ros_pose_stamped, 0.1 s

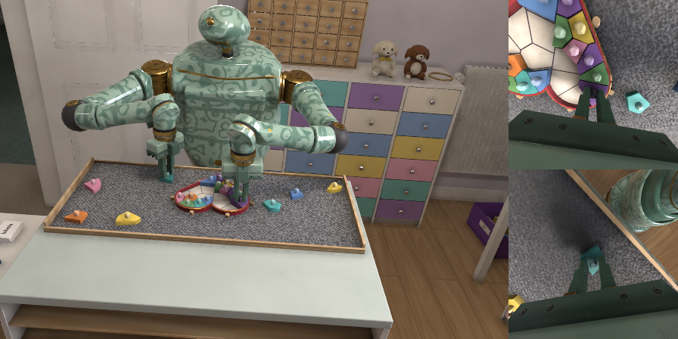R 396 -155 36, 0 0 -100, -83 56 0, 20. L 510 81 39, 0 0 -100, -10 99 0, 13. Base. Camera 1533 108 734, -86 1 -51, -3 100 6
right_pose: {position: {x: 0.3957, y: -0.1551, z: 0.0358}, orientation: {x: -0.467, y: 0.884, z: 0.002, w: 0.000}}
right_gripper: {position: 0.0198}
left_pose: {position: {x: 0.5100, y: 0.0809, z: 0.0394}, orientation: {x: -0.052, y: 0.999, z: 0.002, w: 0.001}}
left_gripper: {position: 0.0127}
base: {forward: 0.0000, left: 0.0000, turn_left: 0.000}

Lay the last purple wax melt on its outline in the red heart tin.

right_pose: {position: {x: 0.3956, y: -0.1542, z: 0.0353}, orientation: {x: -0.467, y: 0.884, z: -0.003, w: 0.000}}
right_gripper: {position: 0.0088}
left_pose: {position: {x: 0.5097, y: 0.0804, z: 0.0398}, orientation: {x: -0.052, y: 0.999, z: 0.002, w: 0.001}}
left_gripper: {position: 0.0277}
